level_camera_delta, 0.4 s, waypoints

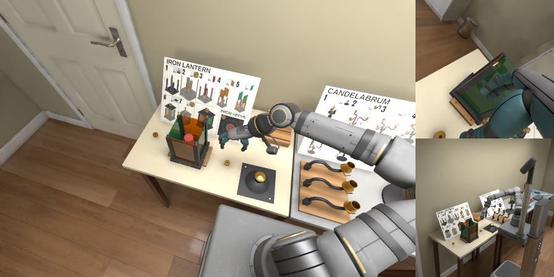R 88 563 343, -5 100 2, -98 -5 21, 57, tips 12 4 105, 20 74 106, 5 74 106. Base. Head 16 56. Camera 748, 0 83 56, 100 0 0

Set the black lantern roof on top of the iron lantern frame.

R613573445499491495501t500500500i500500500m500500500 B500500500 E500500
